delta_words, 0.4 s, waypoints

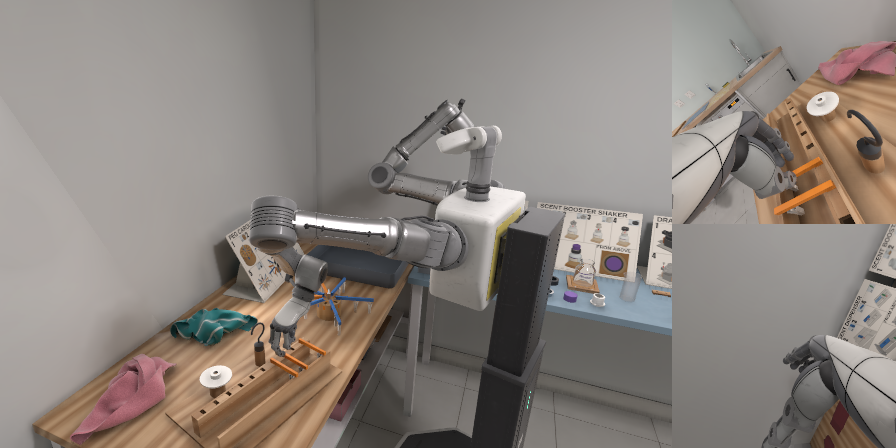R 421 239 1796, -57 -8 82, 73 42 55, 104, tips 9 -10 133, 25 112 135, 7 113 135, -11 113 131. L -148 765 999, -3 100 -4, 56 6 82, 15, tips 16 -35 134, 26 -66 136, 7 -66 136, -11 -44 71. Base. Camera 893, 0 36 93, 100 0 0

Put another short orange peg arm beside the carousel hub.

R left 2 down 1 away 2 tipaway 0t500500500i500500500 L left 3 down 20 near 12 cw 4 open 1t500500500r500500500 B500500500
